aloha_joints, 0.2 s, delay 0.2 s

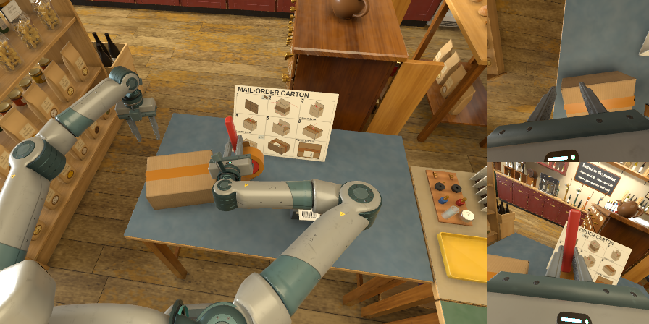R joints 85 55 -96 139 6 -90 81, 658 -272 284, 96 -11 -27, -5 -97 22, 22. L joints 91 7 -82 47 88 -100 -134, 761 69 199, -9 -1 -100, 10 -99 0, 60. Torso joints 749. Base. Camera 54 -287 1029, 57 -1 -82, -4 -100 -2
[1.582, 0.128, -1.425, 0.826, 1.540, -1.742, -2.336, 0.47, 1.486, 0.960, -1.682, 2.424, 0.096, -1.568, 1.420, 0.17, 0.749, 0.000, 0.000, 0.000]

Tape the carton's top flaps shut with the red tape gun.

[1.582, 0.131, -1.425, 0.830, 1.540, -1.741, -2.334, 0.47, 1.495, 0.710, -1.794, 2.417, -0.203, -1.662, 1.173, 0.09, 0.750, 0.000, 0.000, 0.000]
